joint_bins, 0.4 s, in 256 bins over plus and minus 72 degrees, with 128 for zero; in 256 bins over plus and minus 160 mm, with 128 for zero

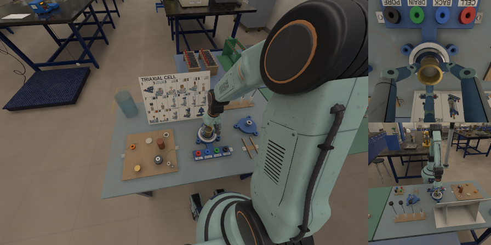R joints 0 19 122 0 30 -60, 390 -1 76, 1 0 -100, 50 87 0, 44, tips 0 -29 146, 26 15 146, -26 15 146. Torso joints 272. Base. Camera 44 198 683, 56 -9 -82, -16 -99 0

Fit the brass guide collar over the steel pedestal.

128 130 128 128 126 128 51 128 128 128 128 128 128 128 128 128 128 128 128 128
